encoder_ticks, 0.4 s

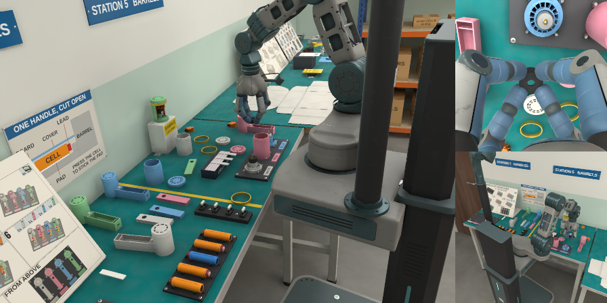R joints 87 -80 17 114 1 49 -68, 418 -207 100, 0 -1 -100, 48 87 -1, 20, tips 0 -20 155, 19 0 155, 0 19 155, -19 0 155. Torso joints 572. Base. Camera -200 849 592, 51 -73 -45, -84 -54 -8
3034,1133,2243,3346,2055,2601,1277,20,0,-20,155,19,0,155,0,19,155,-19,0,155,572,0,0,2048

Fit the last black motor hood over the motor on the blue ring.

3138,1041,2204,3443,2049,2550,1321,5,0,-6,147,-3,0,142,0,-3,142,4,0,141,573,0,0,2048
